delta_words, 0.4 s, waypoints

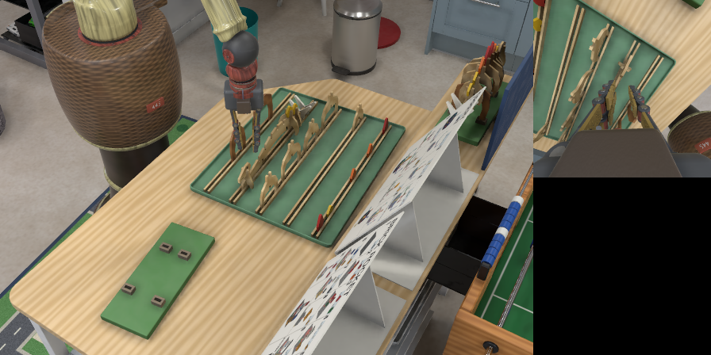R -84 1038 1173, 0 100 0, -100 0 0, 26. Base. Camera 1171, -2 71 71, 100 3 0

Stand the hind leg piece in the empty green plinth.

R right 6 up 14 away 34 ccw 26 B500500500
